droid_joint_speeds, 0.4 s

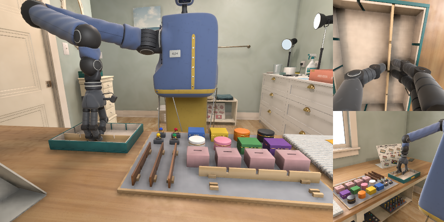R joints 110 53 -122 123 -69 -2 157, 637 -308 795, 6 1 -100, 100 1 6, 13, tips 0 -18 176, 15 17 178, -15 17 178. Torso joints 586. Base. Camera 1246 64 1059, -95 -16 -26, -15 99 -2

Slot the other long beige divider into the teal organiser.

[0.18, -0.05, 0.07, 0.02, -0.11, 0.22, 0.08, 0.91, 0.000, 0.000, 0.000, 0.000, 0.000, 0.000, 0.000, 0.000, 0.000, 0.002, 0.000, 0.000, 0.000]
